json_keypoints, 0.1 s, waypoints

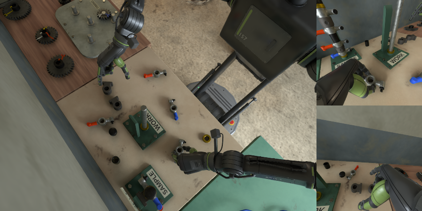R 560 -236 133, 16 39 -91, 92 -38 0, 61, tips 15 -5 124, 15 99 125, 6 44 74, -10 41 66, -21 39 60. L 511 116 18, -14 -48 -87, -96 29 0, 14, tips 15 -26 125, 15 -66 125, 7 -44 72, -9 -40 65, -21 -39 59. Camera 688 134 796, -27 -26 -93, -78 62 6
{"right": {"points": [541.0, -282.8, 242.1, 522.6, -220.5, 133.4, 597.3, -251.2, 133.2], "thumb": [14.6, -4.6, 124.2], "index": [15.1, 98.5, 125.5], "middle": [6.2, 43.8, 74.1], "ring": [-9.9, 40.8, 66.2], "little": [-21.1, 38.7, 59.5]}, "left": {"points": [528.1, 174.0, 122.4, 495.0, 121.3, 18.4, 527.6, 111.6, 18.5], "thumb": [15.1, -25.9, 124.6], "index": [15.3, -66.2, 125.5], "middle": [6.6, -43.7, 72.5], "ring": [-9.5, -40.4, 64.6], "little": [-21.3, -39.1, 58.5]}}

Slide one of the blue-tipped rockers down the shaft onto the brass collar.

{"right": {"points": [540.8, -282.9, 242.0, 522.4, -220.6, 133.4, 597.2, -251.3, 133.1], "thumb": [14.6, -4.7, 124.1], "middle": [6.2, 43.8, 74.2], "ring": [-9.9, 40.8, 66.3], "little": [-20.9, 38.8, 59.6]}, "left": {"points": [528.6, 172.4, 139.4, 502.3, 117.6, 35.4, 521.5, 111.9, 35.5], "thumb": [16.0, -39.7, 120.6], "index": [17.0, -51.2, 120.7], "middle": [6.6, -43.6, 69.6], "ring": [-9.5, -40.4, 61.7], "little": [-20.2, -39.0, 56.2]}}
